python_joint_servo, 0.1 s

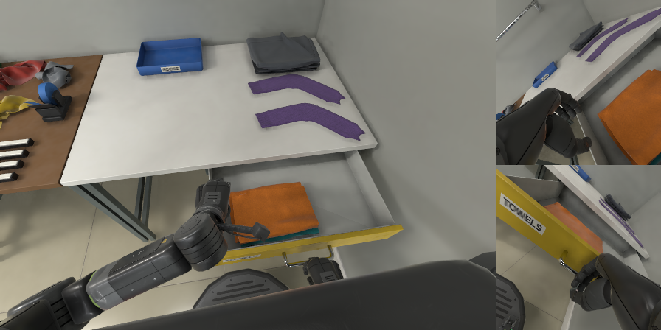R joints -58 17 -13 125 -37 -29 48, 128 -200 727, 12 0 -99, 99 -1 12, 2, tips 15 37 125, 21 56 126, 4 54 125, -13 53 122, -28 54 109. L joints 21 22 -70 128 -16 -91 61, 317 4 872, 20 -4 -98, -96 18 -21, 47, tips 15 -16 124, 21 -78 125, 4 -78 125, -12 -78 121, -27 -80 109. Torso joints 353. Base. Head -10 56. Camera 61 -13 1433, 55 -10 -83, -17 -99 0
right.servo_j([-1.004, 0.301, -0.229, 2.184, -0.644, -0.500, 0.837])
right.gripper.move(0.002)
right.move_thumb(0.015, 0.037, 0.125)
right.move_index(0.021, 0.056, 0.126)
right.move_middle(0.004, 0.054, 0.125)
right.move_ring(-0.013, 0.053, 0.122)
right.move_little(-0.028, 0.054, 0.109)
left.servo_j([0.365, 0.382, -1.226, 2.236, -0.286, -1.582, 1.068])
left.gripper.move(0.047)
left.move_thumb(0.015, -0.016, 0.124)
left.move_index(0.021, -0.078, 0.125)
left.move_middle(0.004, -0.078, 0.125)
left.move_ring(-0.012, -0.078, 0.121)
left.move_little(-0.027, -0.080, 0.109)
torso.move(0.353)
base.move(0.000, 0.000, 0.000)
head.move(-0.173, 0.978)

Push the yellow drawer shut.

right.servo_j([-0.989, 0.293, -0.231, 2.155, -0.645, -0.491, 0.837])
right.gripper.move(0.000)
right.move_thumb(0.015, 0.042, 0.125)
right.move_index(0.021, 0.051, 0.126)
right.move_middle(0.004, 0.051, 0.125)
right.move_ring(-0.013, 0.051, 0.122)
left.servo_j([0.364, 0.382, -1.227, 2.237, -0.287, -1.582, 1.068])
left.gripper.move(0.048)
left.move_thumb(0.015, -0.015, 0.124)
left.move_middle(0.004, -0.079, 0.125)
left.move_little(-0.027, -0.081, 0.109)
